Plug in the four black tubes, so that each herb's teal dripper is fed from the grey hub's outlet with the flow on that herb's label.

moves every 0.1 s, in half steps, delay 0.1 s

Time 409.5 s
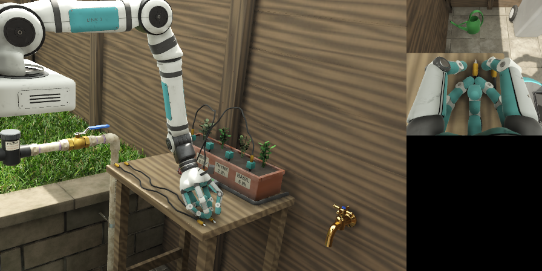C518 R518652532543576452415552508028t500464647i535488647m506506643r513483593l493497643e464507546

Rm486489489l514509489
Rm486489488l515509488
R499500497m486488487
Rl514509488
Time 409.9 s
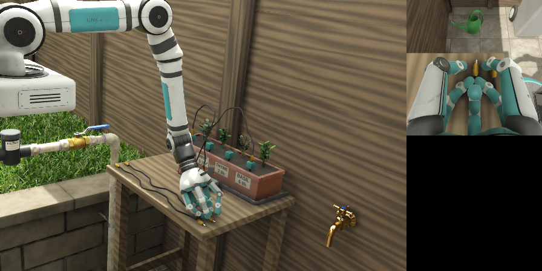C518 R518652532543577452415552508027t500464647i535488647m505506642r513483593l494497643e464507545

hold
Rm485488486
hold
Rm485487486
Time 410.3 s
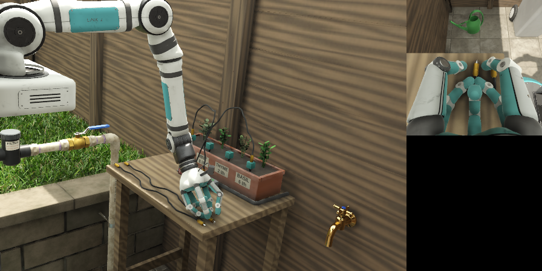C518 R518652532543577452415552508027t500464647i535488647m505506642r513483593l494497642e464507545

hold
R501492498
R501484498
R499472497
R498462499
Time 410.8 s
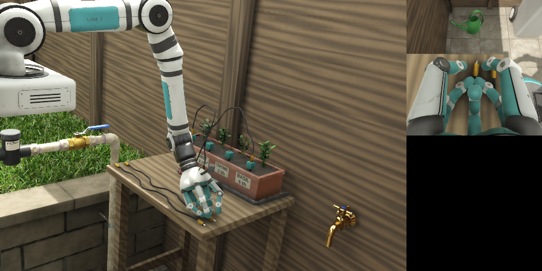C518 R518650532543577452415552508027t500464647i535488647m505505642r513483593l494497642e464506545

R498454499
R498454499
R499470497
R499488497
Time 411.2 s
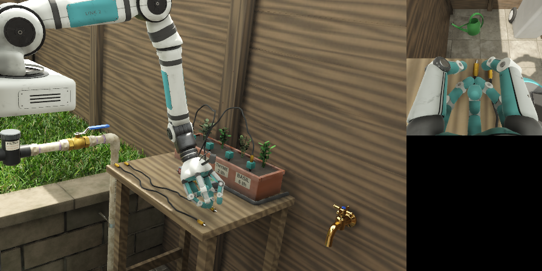C518 R518642532543577452415552508027t500464647i535488647m505505642r513483593l494497642e462497544

hold
hold
hold
Rt500519501i490504502m487485485l518508485
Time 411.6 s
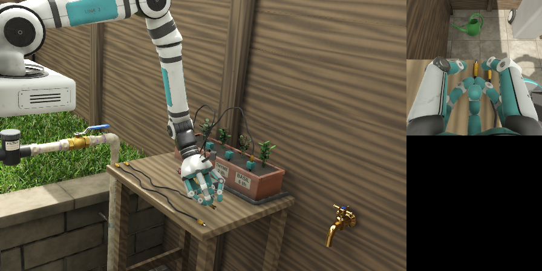C518 R518640532543577452415552508027t500464647i535488647m505505642r513483593l494497642e462496544

hold
Rt500518499i490504501m487485484l518508484
Ri487504498
Ri487504498m486486485
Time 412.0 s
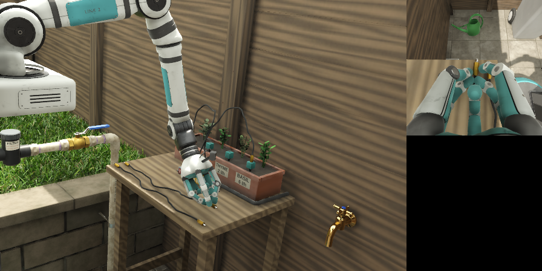C518 R518640532543577452415552508014t500483648i525492649m506503641r513483593l495495641e462496544

Ri489503498m486486484l517509484
Ri485504495
Ri483504493
Rt500504498
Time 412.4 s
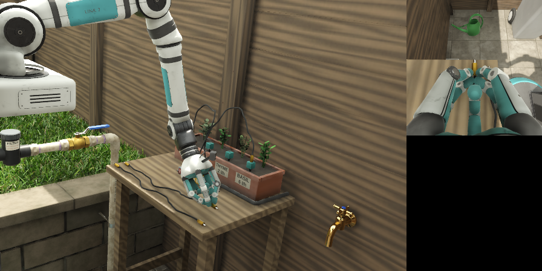C518 R518640532543577452415552508014t500483648i516497648m505503641r513483593l495495641e462496544

Rt500507497
Rt500510495
Rt500512494
Rt500514492
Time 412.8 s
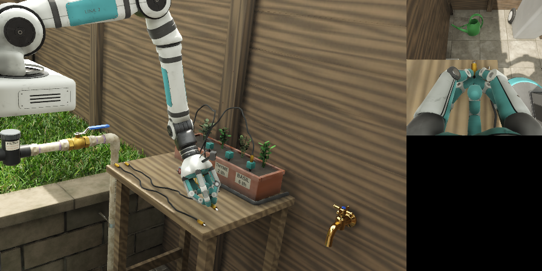C518 R518640532543577452415552508012t500484647i514498648m504504641r513483593l494495641e462496544

Rt500514492m488485484
hold
Rt500499500
R498494499502502501500
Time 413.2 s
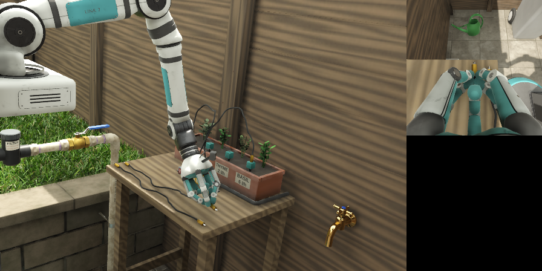C518 R518640532543577452415552508011t500487646i514499648m504505641r513483593l494496641e462496544

R499472502508508498500
R500446504516514495500t500502499
R501446507518516496500t500505498
Rt500507497
